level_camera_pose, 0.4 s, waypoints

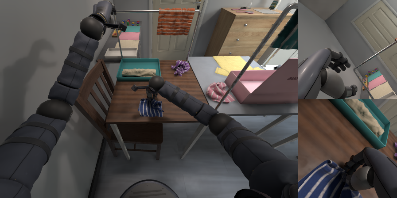R 6 545 488, 1 100 -7, -17 7 98, 0, tips 16 44 122, 21 58 125, 4 56 125, -13 52 122, -27 54 110. L -171 161 668, 4 56 83, -2 83 -56, 45, tips 15 -17 124, 21 -77 125, 4 -77 125, -12 -78 122, -28 -79 109. Base. Head -4 48. Camera 1347, 0 74 67, 100 0 0
R501636372501600493483507598000t500500500i500500500m500500500r500500500l500500500 L457540417504556583498583444045t500500500i500500500m500500500r500500500l500500500 B500500500 E500500

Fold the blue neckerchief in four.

R501636378501600490483510598000t500508497i499491497m501496498
